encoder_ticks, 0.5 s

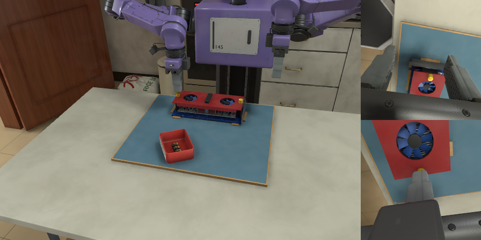R joints 124 45 66 115 -38 -98 3, 438 -150 99, 0 0 -100, 100 0 0, 0. L joints 140 53 64 120 -22 -110 6, 392 183 179, 0 0 -100, 100 0 0, 70. Torso joints 633. Base. Camera 1385 177 610, -79 -27 -54, -29 95 -5
3463,2563,2796,3354,1617,931,2080,0,3646,2653,2775,3418,1796,802,2111,70,633,0,0,2048

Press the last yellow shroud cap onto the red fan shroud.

3440,2563,2785,3359,1579,959,2073,0,3643,2651,2775,3415,1795,802,2110,70,633,0,0,2048
